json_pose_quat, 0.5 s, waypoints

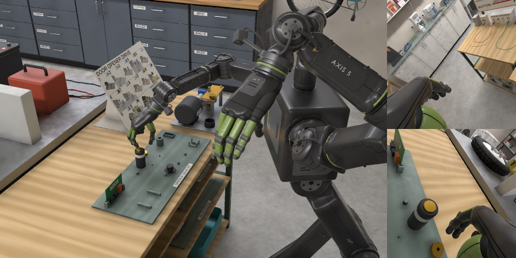R 527 -291 67, 0 0 -100, 97 26 0, 39, tips 15 20 124, 23 74 125, 7 74 125, -10 40 66, -21 39 59. L 271 416 508, 0 1 -100, -77 -64 0, 96, tips 15 12 123, 21 -106 124, 4 -106 125, -13 -107 122, -28 -104 102. Base. Camera 385 1085 939, -3 -86 -51, -100 5 -1
{"right": {"position": [0.527, -0.291, 0.067], "rotation": [0.001, 0.608, 0.794, 0.000], "gripper": 0.039, "thumb": [0.015, 0.020, 0.124], "index": [0.023, 0.074, 0.125], "middle": [0.007, 0.074, 0.125], "ring": [-0.010, 0.040, 0.066], "little": [-0.021, 0.039, 0.059]}, "left": {"position": [0.271, 0.416, 0.508], "rotation": [0.003, -0.906, 0.424, 0.001], "gripper": 0.096, "thumb": [0.015, 0.012, 0.123], "index": [0.021, -0.106, 0.124], "middle": [0.004, -0.106, 0.125], "ring": [-0.013, -0.107, 0.122], "little": [-0.028, -0.104, 0.102]}, "base": [0.000, 0.000, 0.000]}

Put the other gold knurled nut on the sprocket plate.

{"right": {"position": [0.526, -0.291, 0.026], "rotation": [-0.004, 0.609, 0.793, 0.000], "ring": [-0.010, 0.040, 0.065]}}
